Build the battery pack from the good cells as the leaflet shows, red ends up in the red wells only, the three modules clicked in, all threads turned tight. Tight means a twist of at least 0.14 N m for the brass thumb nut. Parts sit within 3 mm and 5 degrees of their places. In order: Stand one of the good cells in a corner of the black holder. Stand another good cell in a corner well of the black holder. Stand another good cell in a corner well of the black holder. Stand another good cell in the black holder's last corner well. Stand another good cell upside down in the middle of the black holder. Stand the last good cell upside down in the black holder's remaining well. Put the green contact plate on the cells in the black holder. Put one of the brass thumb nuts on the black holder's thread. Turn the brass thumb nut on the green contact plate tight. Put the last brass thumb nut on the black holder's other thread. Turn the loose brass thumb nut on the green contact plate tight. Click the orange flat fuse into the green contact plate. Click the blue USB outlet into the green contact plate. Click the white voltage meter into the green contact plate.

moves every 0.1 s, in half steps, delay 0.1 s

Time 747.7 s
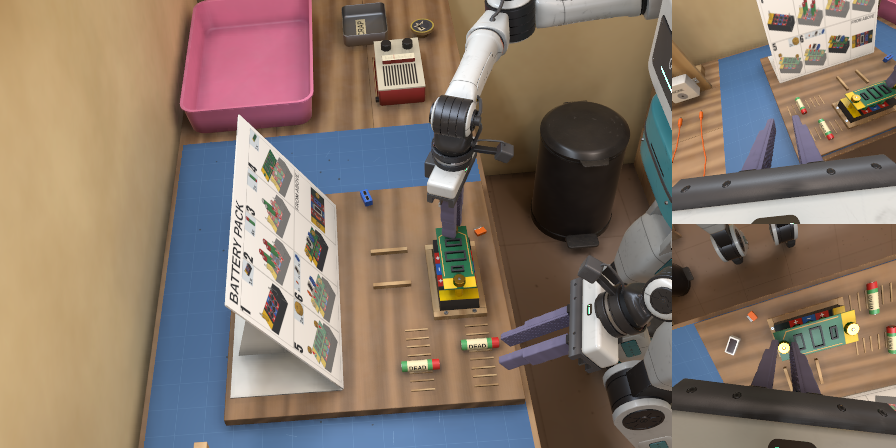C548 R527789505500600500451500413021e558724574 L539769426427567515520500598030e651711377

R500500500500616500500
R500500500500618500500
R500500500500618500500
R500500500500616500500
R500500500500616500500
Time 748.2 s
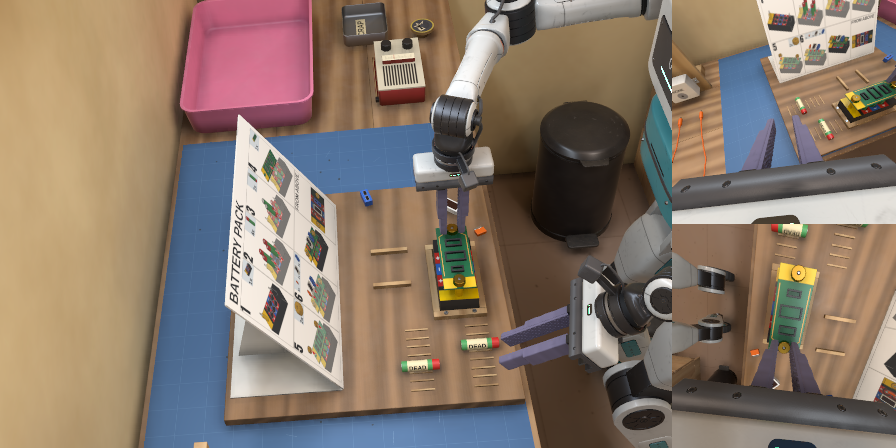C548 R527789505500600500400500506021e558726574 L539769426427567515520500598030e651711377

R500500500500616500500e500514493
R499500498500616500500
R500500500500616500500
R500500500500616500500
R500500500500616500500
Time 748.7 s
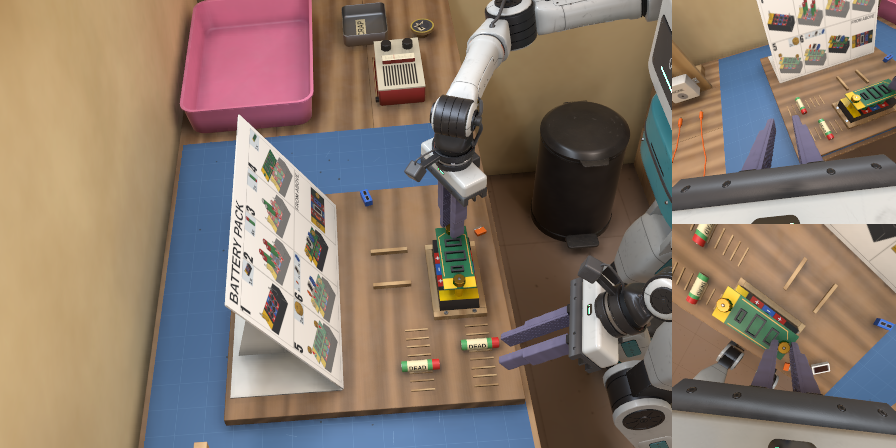C548 R527789505500600500460500592021e559729573 L539769426427567515520500598030e651711377

R500500500500616500500
R500500500500618500500
R500500500500618500500
R500500500500616500500
R500500500500616500500
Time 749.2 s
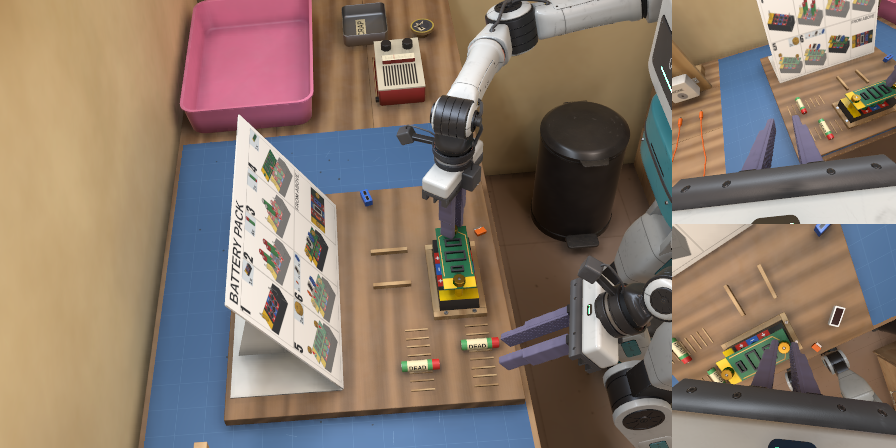C548 R527789505500600500565500576021e559731573 L539769426427567515520500598030e651711377

R500500500500616500500e504520495
R500500500500610500500
R500500500500572500500
R500500500500526500500
R500500500500504500500
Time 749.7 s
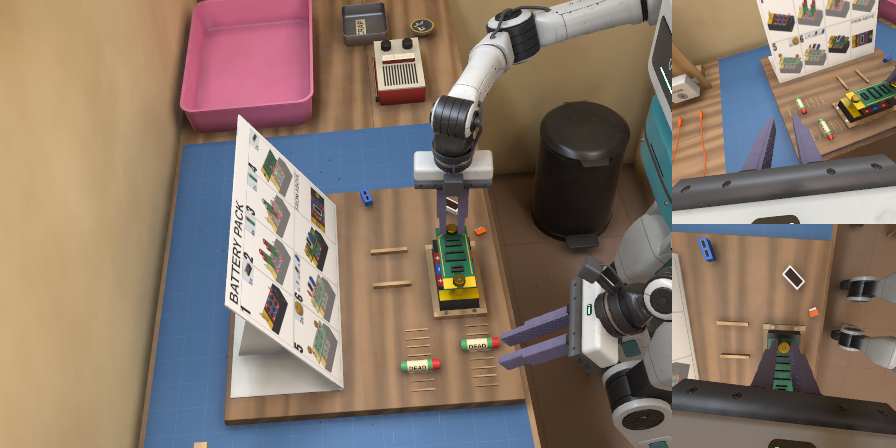C548 R527789505500600500600500490021e560735572 L539769426427567515520500598030e651711377

hold
R500500500500500500510
R500500500500500500507
hold
hold
R500500500500494500500
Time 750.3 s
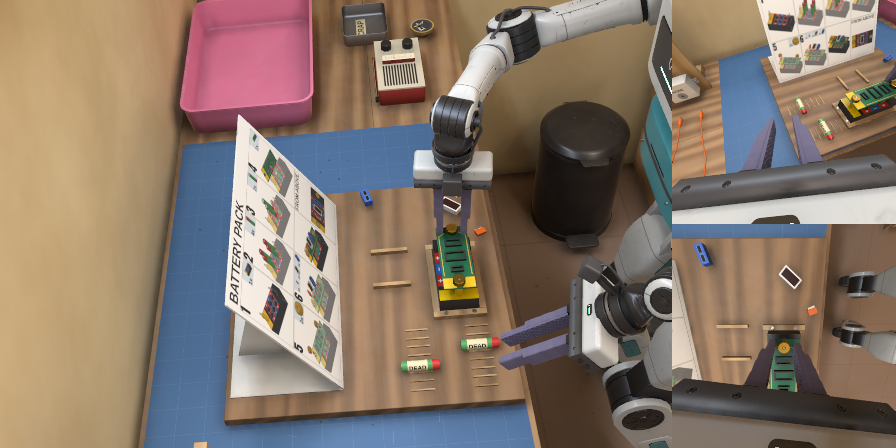C548 R527789505500600500599500488031e560735572 L539769426427567515520500598030e651711377

R500500500500456500500
R500500500500410500500
R500500500500388500500
R501500502500386500500
R500500500500384500500
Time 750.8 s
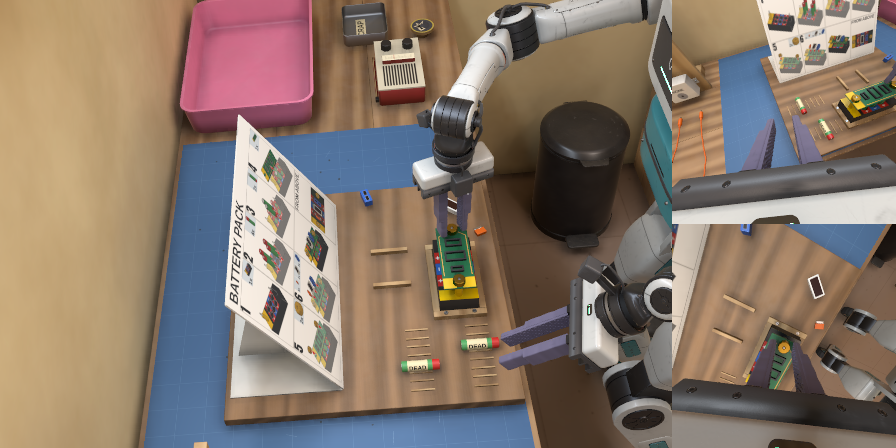C548 R527789505500600500590500543028e559733572 L539769426427567515520500598030e651711377

R500500500500384500500
R500500500500384500500
R500500500500384500500
R500500500500384500500
R500500500500384500500
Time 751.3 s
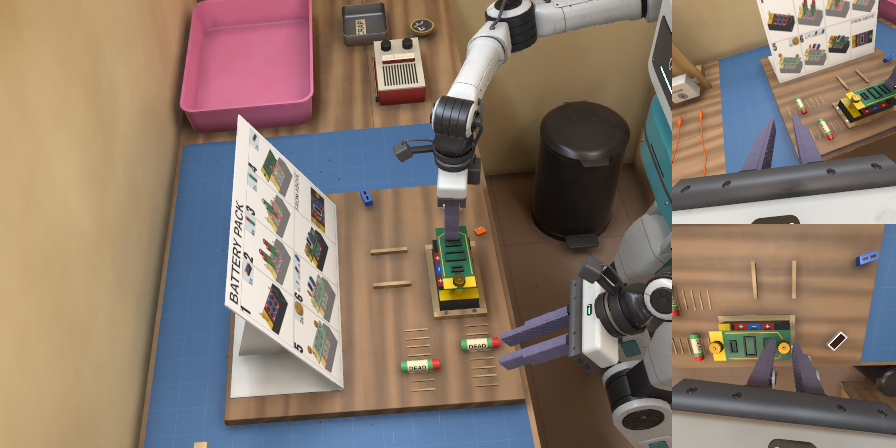C548 R527790505500600500502500600028e559729573 L539769426427567515520500598030e651711377

R500498500500384500500
R500500500499384498500
R500500500499384498500
R500500500500384500500
R500500500500384500500
